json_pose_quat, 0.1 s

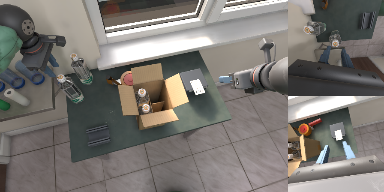R 695 -193 330, 50 0 -87, -1 -100 0, 44. L 914 401 284, 0 0 -100, -95 30 0, 34. Base. Camera 506 178 805, 38 -13 -91, -27 -96 3
{"right": {"position": [0.695, -0.193, 0.330], "rotation": [0.001, 0.966, -0.003, 0.258], "gripper": 0.044}, "left": {"position": [0.914, 0.401, 0.284], "rotation": [0.001, 0.590, -0.808, -0.001], "gripper": 0.034}, "base": [0.000, 0.000, 0.000]}

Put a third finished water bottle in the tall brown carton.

{"right": {"position": [0.696, -0.193, 0.330]}, "left": {"position": [0.917, 0.407, 0.270], "rotation": [-0.001, 0.589, -0.808, -0.002]}}
